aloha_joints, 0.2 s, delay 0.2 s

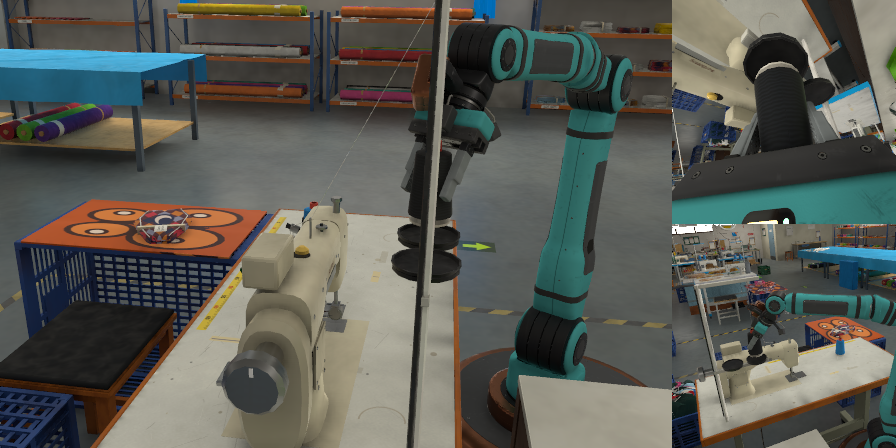R joints -14 -12 97 -1 60 0, 636 147 370, 55 14 -82, -24 97 0, 56. Camera 1287 816 640, -55 -76 -33, -81 58 1
[-0.253, -0.207, 1.688, -0.009, 1.051, 0.008, 0.51]

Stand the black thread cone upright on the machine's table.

[-0.253, -0.204, 1.663, -0.009, 1.071, 0.008, 0.42]
